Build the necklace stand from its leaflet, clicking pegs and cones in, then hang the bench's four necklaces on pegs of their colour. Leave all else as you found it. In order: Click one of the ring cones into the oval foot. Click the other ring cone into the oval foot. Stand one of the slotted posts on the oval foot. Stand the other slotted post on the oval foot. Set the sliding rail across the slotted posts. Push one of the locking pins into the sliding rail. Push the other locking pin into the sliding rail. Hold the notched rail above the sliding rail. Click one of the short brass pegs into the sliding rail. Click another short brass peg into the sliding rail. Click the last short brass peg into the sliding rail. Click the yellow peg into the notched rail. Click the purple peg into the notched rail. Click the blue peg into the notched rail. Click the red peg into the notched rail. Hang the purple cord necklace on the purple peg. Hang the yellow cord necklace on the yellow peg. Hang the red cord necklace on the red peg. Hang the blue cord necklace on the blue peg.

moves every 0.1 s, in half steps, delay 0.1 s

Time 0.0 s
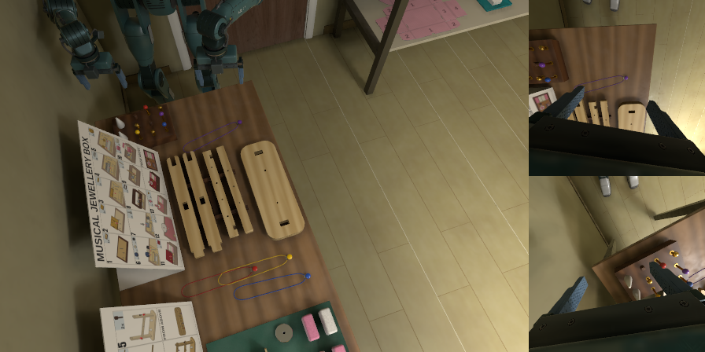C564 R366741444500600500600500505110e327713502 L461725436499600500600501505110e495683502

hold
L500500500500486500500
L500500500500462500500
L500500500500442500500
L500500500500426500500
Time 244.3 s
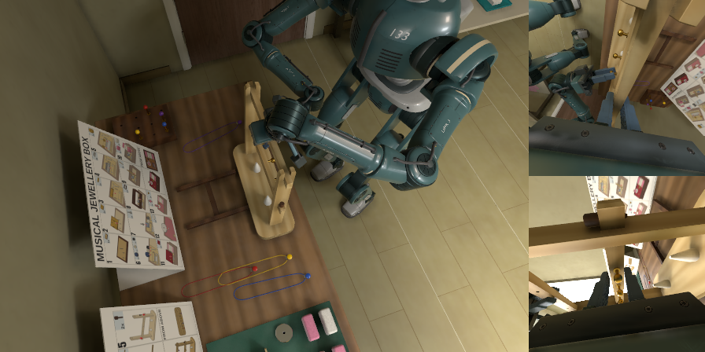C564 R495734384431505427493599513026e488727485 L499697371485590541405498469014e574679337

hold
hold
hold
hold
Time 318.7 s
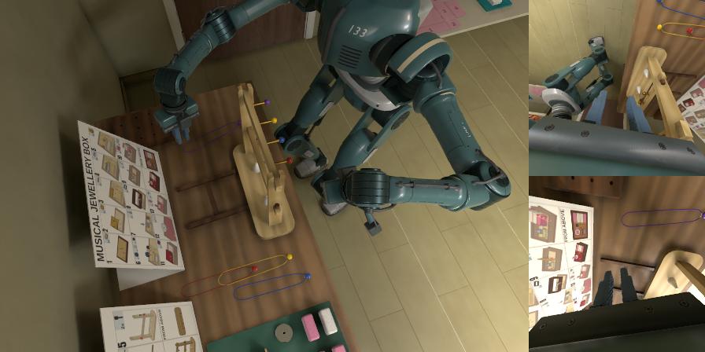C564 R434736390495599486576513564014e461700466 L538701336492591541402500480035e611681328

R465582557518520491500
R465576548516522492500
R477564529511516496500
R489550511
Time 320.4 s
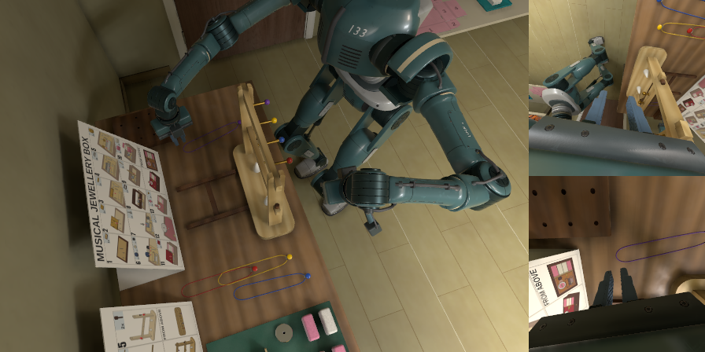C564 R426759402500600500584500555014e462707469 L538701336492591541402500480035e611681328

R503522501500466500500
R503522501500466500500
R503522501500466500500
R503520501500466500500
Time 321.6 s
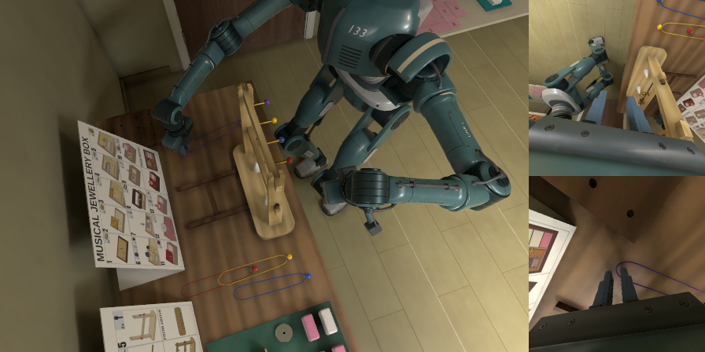C564 R427775403500600500539500592014e465712467 L538701336492591541402500480035e611681328

hold
hold
R500506500500500500486
hold
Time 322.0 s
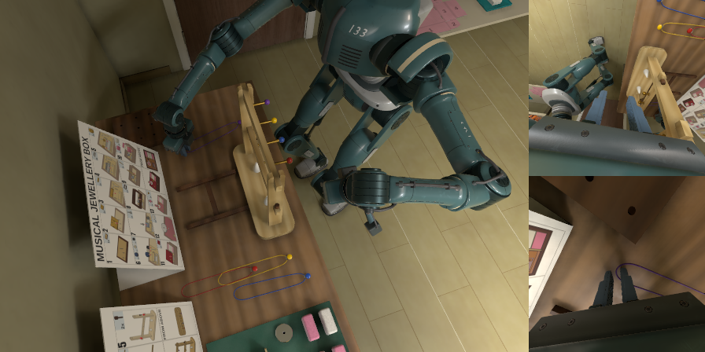C564 R428777402500600500539500592012e465713467 L538701336492591541402500480035e611681328

hold
hold
hold
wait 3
R501490502e491490506
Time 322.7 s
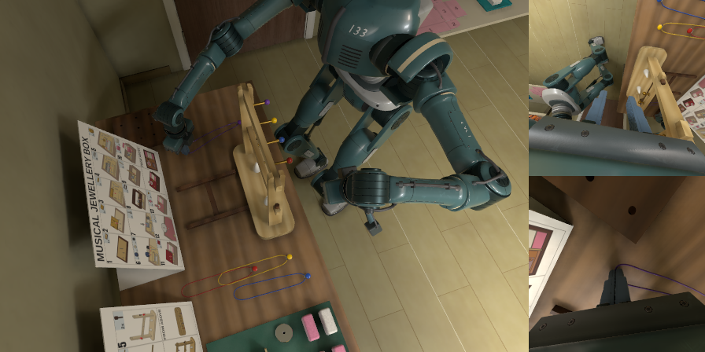C564 R428777402500600500539500592000e465713467 L538701336492591541402500480035e611681328

R501478502
R498478501
hold
hold
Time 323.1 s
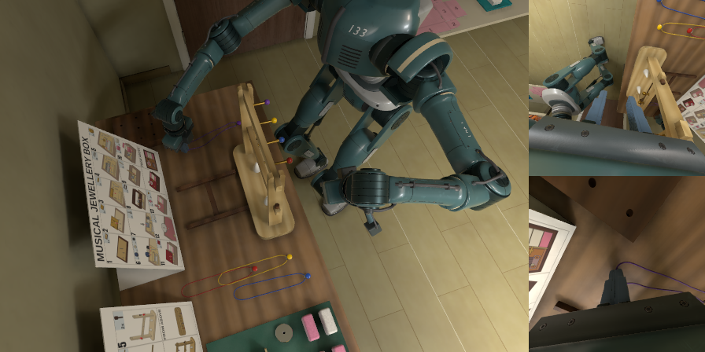C564 R428774403500600500539500592000e464711468 L538701336492591541402500480035e611681328

hold
hold
Re494490500
Re488478503
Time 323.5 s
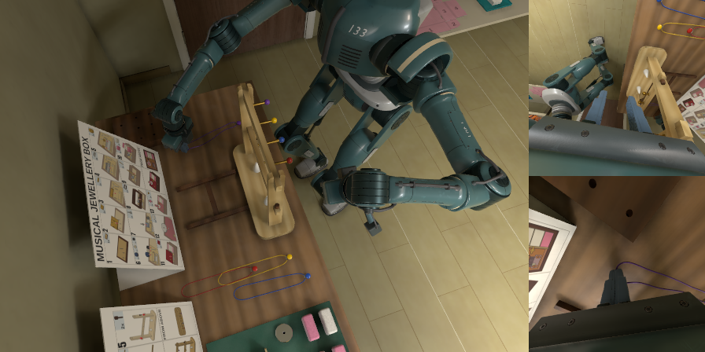C564 R428774403500600500539500592000e464711468 L538701336492591541402500480035e611681328

Re488474503
R500500500e489472500
Re488470498
Re490472497
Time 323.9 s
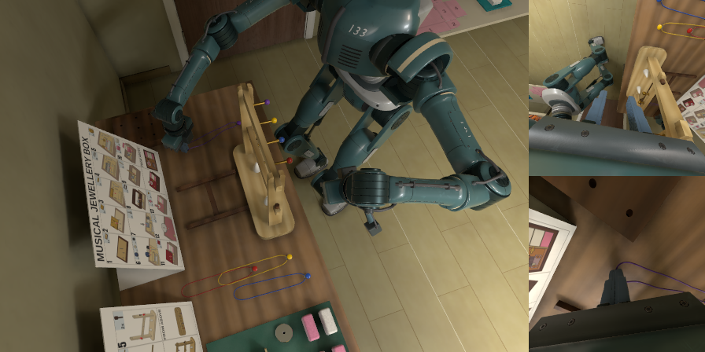C564 R427774403500600500539500592000e461704469 L538701336492591541402500480035e611681328

Re492472497
Re493470494
hold
hold
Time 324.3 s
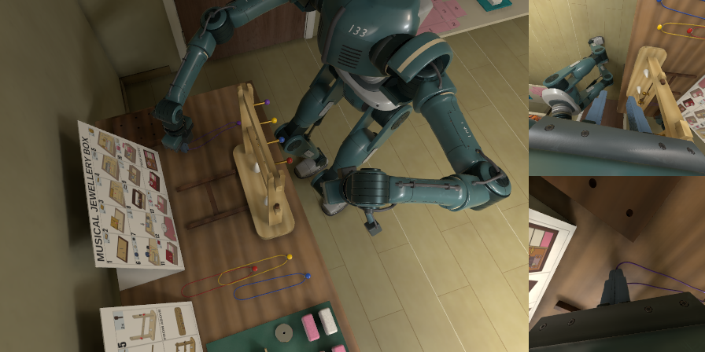C564 R427774403500600500539500592000e460699468 L538701336492591541402500480035e611681328

hold
hold
hold
R517484510
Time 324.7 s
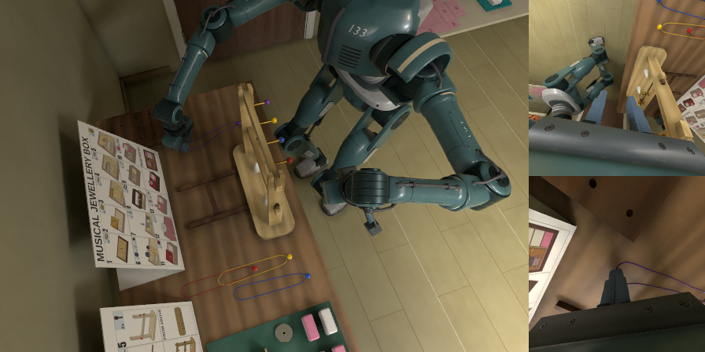C564 R427774403500600500539500592000e460699468 L538701336492591541402500480035e611681328

R535466523e473470552
R548448535
R559438541
R565432545
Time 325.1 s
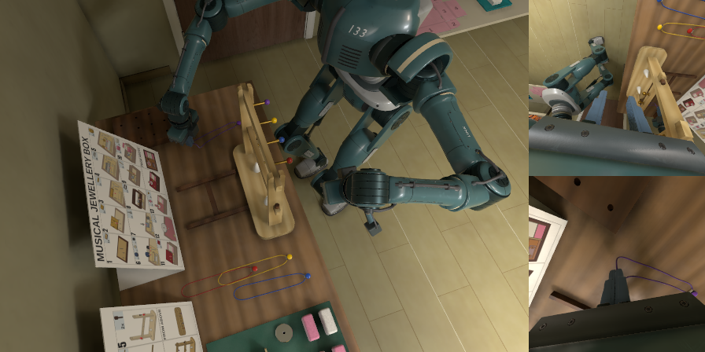C564 R436765408500600500539500592000e454691481 L538701336492591541402500480035e611681328

R566432547
R568432546
R567432544e493460548
R567432544502500499500
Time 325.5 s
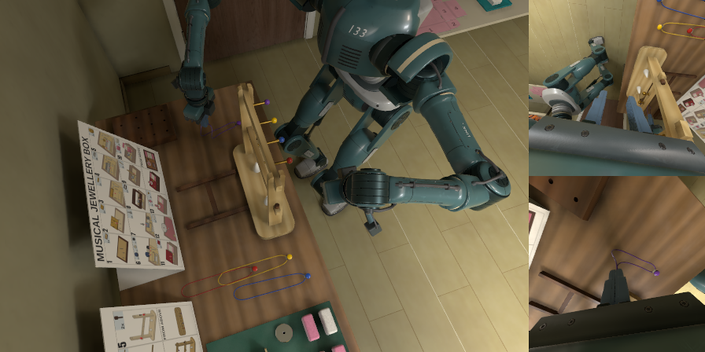C564 R448753417499600500539501592000e451686492 L538701336492591541402500480035e611681328

R568432546
R568432546
R565430545
R557428540
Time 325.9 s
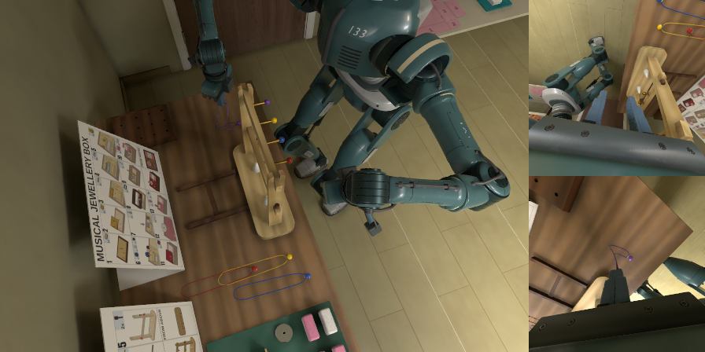C564 R463738427499600500539500592000e451678501 L538701336492591541402500480035e610681328

R547426531
R529420519
R509414507e505458502
R500412500e507454495
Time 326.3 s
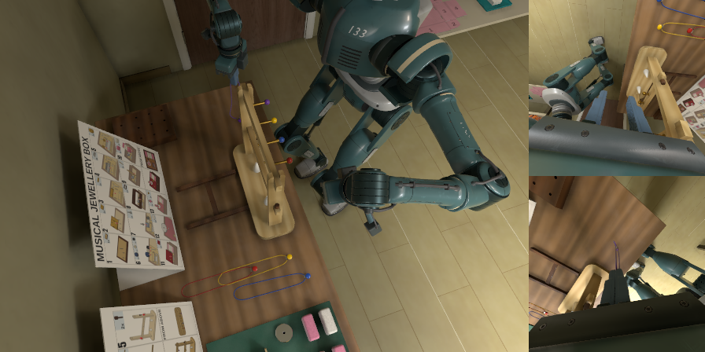C564 R473722433499600500539500592000e452672506 L538701336492591541402500480035e610681328

R500416500e507460495
R502430499e507468495
R502446499
R500470500
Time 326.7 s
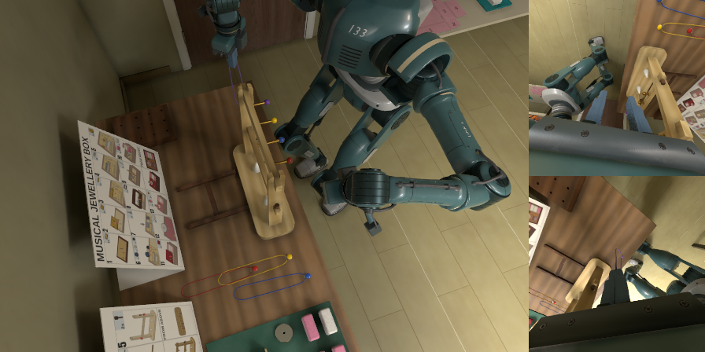C564 R473704434500600500539500592000e453663505 L538701336492591541402500480035e611681328

hold
hold
hold
hold
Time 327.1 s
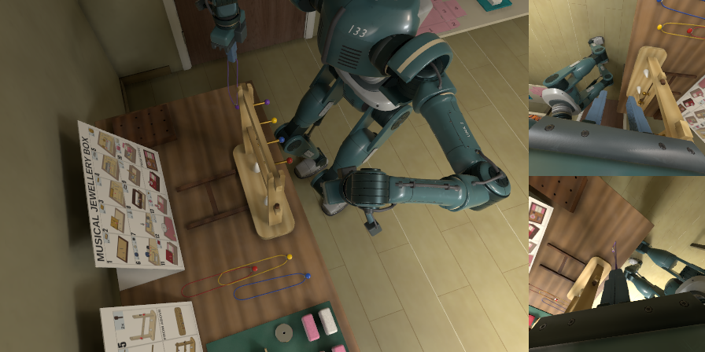C564 R473700434500600500539500592000e454661505 L538701336492591541402500480035e611681328

hold
R500502500
hold
hold
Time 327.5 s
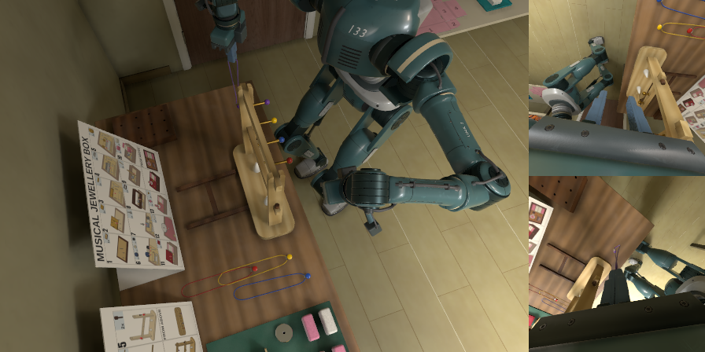C564 R473700434500600500539500592000e454661505 L538701336492591541402500480035e611681328

hold
hold
hold
hold
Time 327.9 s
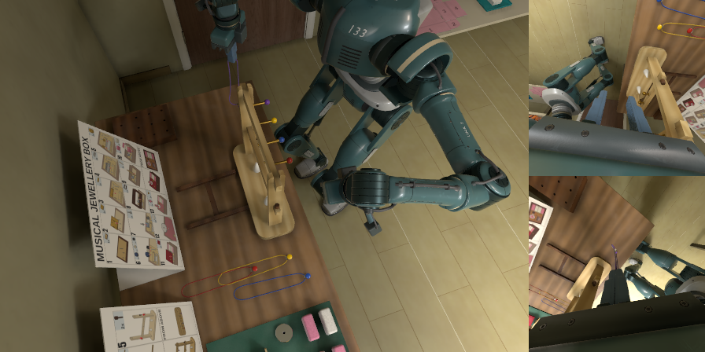C564 R473700434500600500539500592000e454661505 L538701336492591541402500480035e611681328

hold
hold
hold
hold
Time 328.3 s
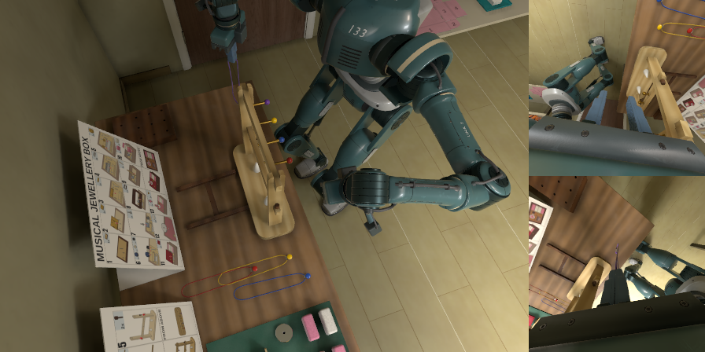C564 R473700434500600500539500592000e454661505 L538701336492591541402500480035e611681328

hold
hold
hold
R504498499
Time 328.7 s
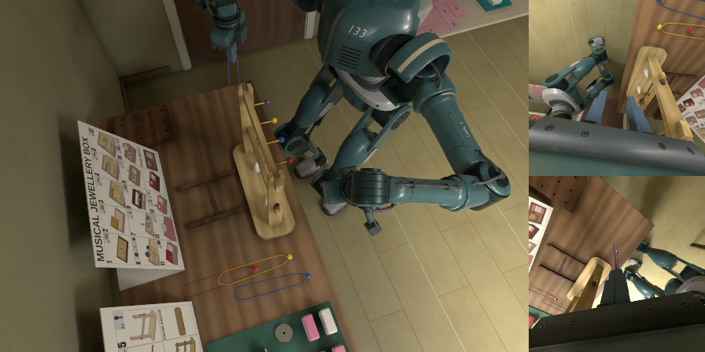C564 R473700434500600500539500592000e454661505 L538701336492591541402500480035e611681328

R509496496498504501500
R517492495497508499500
R527488492496512500500
R535486484493516498500
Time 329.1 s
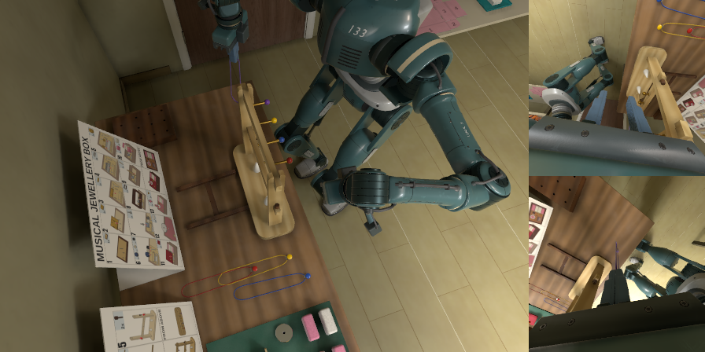C564 R475699433500600499543501590000e454660504 L538701336492591541402500480035e611681328

R541486477493522498500
R546484469490528497500
R551482460488532498500
R554482453487536499500e511468461
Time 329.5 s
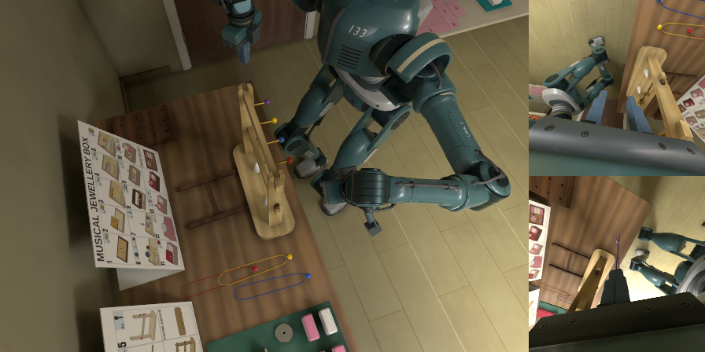C564 R483696428500600493556505583000e455657500 L538701336492591541402500480035e611681328

R555482444484538498500e516462455
R553482438484540498500
R550486435483542496500
R544488437486540497500
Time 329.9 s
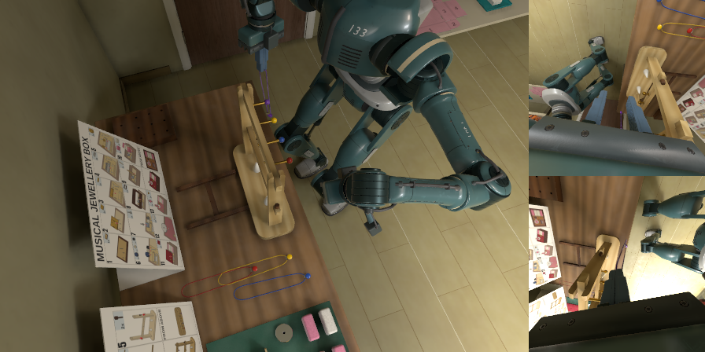C564 R497692415498598481579513559000e459648487 L538701336492591541402500480035e611681328

R535490441488534496500
R526492447488528498500
R518496454491524499500
R513496463491520499500
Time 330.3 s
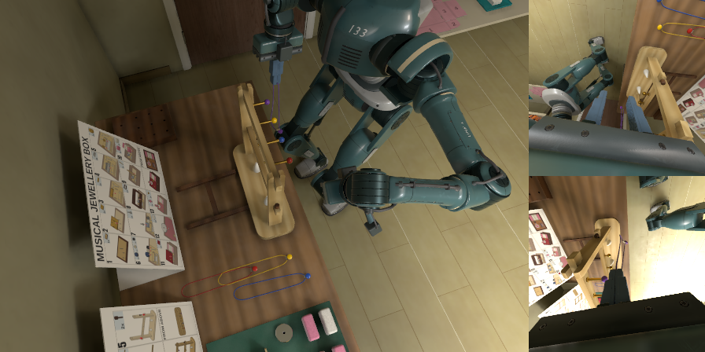C564 R503690404494596474591516539000e463645479 L538701336492591541402500480035e611681328

R510498472493514498500e516486481
R505500481496508500500
R504500488497506499500
hold
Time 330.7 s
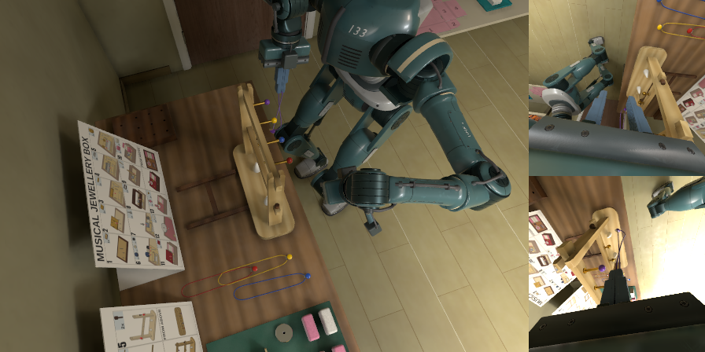C564 R506690397492595470595517527000e466642474 L538701336492591541402500480035e611681328

hold
hold
hold
hold
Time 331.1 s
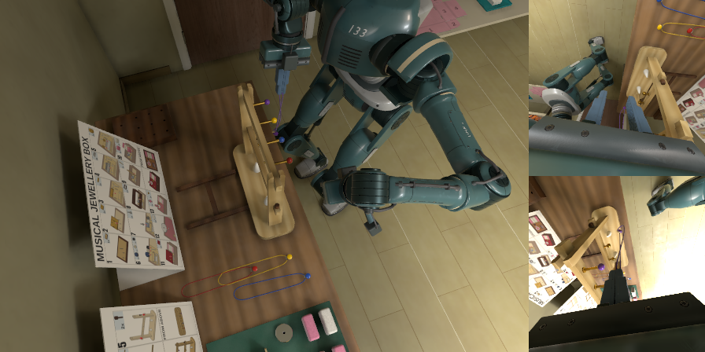C564 R506690396492595470595516526000e466642474 L538701336492591541402500480035e611681328

hold
R488500496
R478500494
R474502493
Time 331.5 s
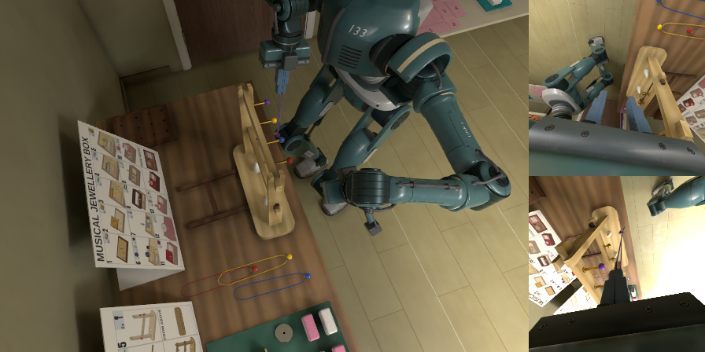C564 R504690396492595470595516526000e465643474 L538701336492591541402500480035e611681328

R476504494501502502500
R476502494
R476500492
R476502492
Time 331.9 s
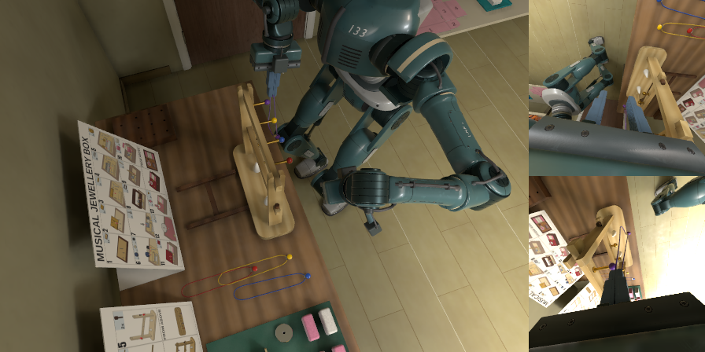C564 R499690394491595471595517526000e464645475 L538701336492591541402500480035e611681328

R476504492
R476504492500502500500
R476506494
R485504495
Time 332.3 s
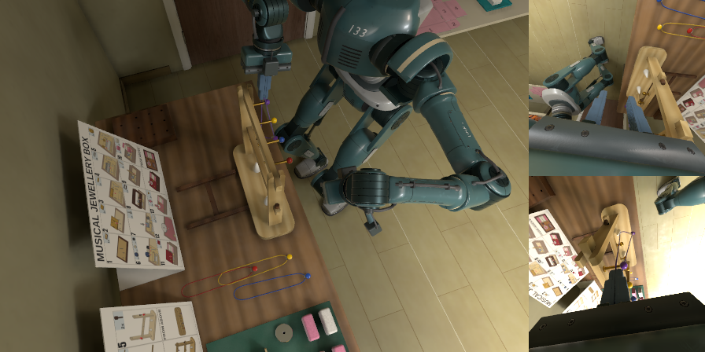C564 R494691393491595471595517525000e463646475 L538701336492591541402500480035e611681328

hold
hold
hold
hold
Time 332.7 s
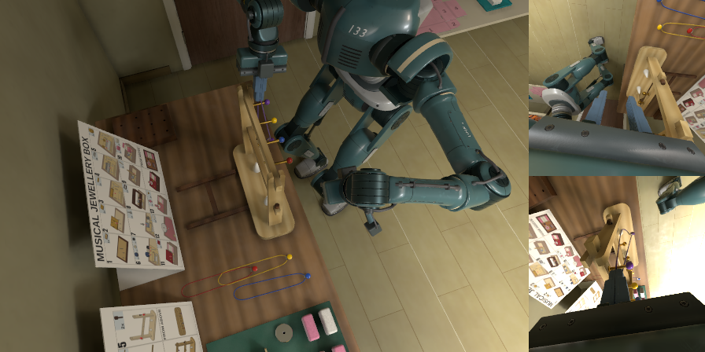C564 R492691392491595471595517525000e463647475 L538701336492591541402500480035e611681328

hold
hold
R503498501
hold
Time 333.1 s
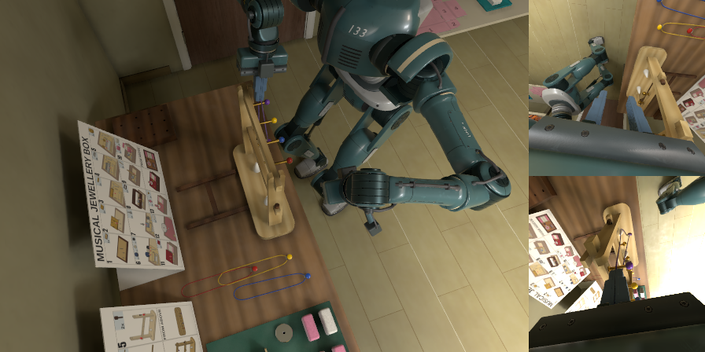C564 R492691392491595471595517525000e463647475 L538701336492591541402500480035e611681328

hold
hold
hold
hold
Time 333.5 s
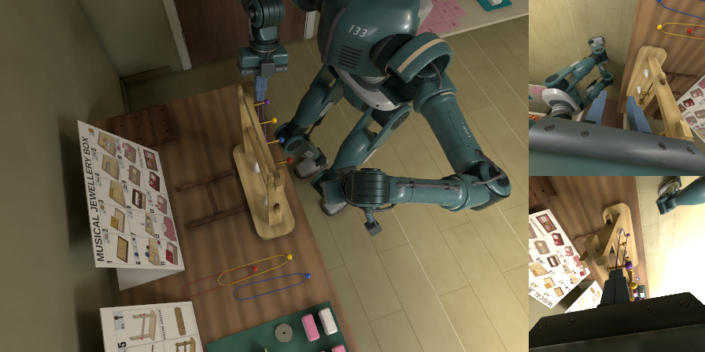C564 R493691392491595471595517525000e463646475 L538701336492591541402500480035e611681328

hold
hold
hold
hold
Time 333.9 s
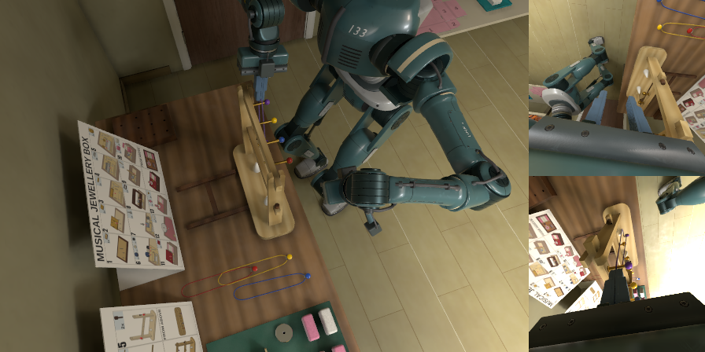C564 R493691392491595471595517525000e463647475 L538701336492591541402500480035e611681328

hold
hold
hold
hold
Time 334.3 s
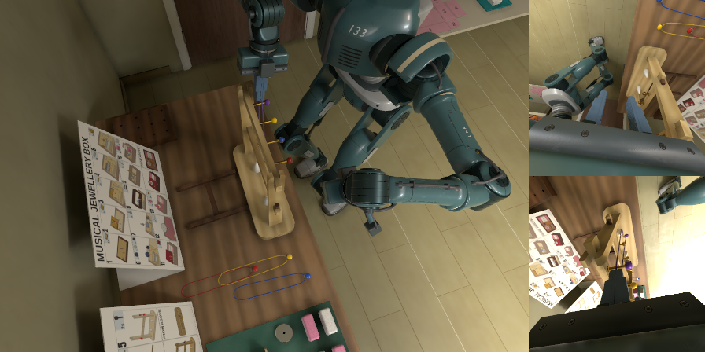C564 R493691392491595471595517525000e463647475 L538701336492591541402500480035e611681328

hold
hold
hold
hold
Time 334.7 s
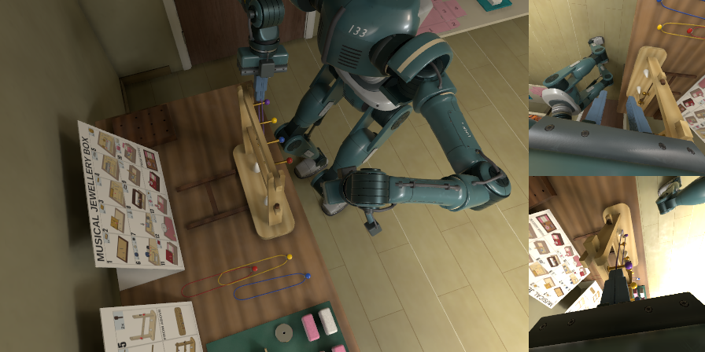C564 R493691392491595471595517525000e463647475 L538701336492591541402500480035e611681328

hold
hold
hold
hold
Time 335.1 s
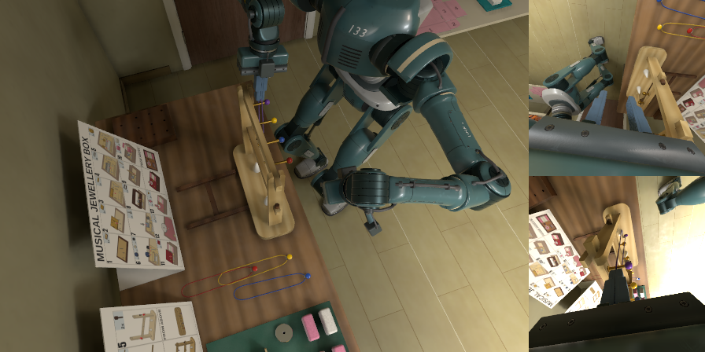C564 R493691392491595471595517525000e463647475 L538701336492591541402500480035e611681328

hold
hold
hold
hold
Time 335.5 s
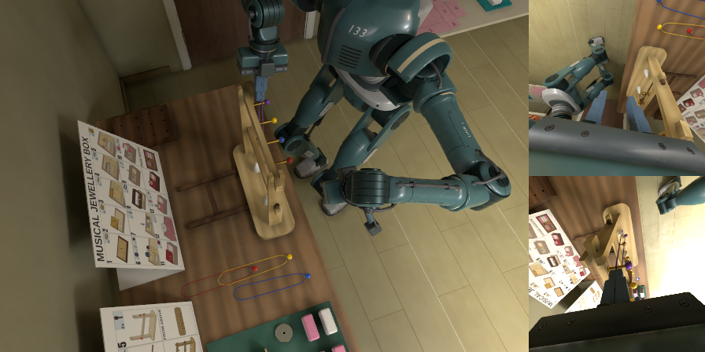C564 R493691392491595471595517525000e463647475 L538701336492591541402500480035e611681328

hold
hold
hold
hold
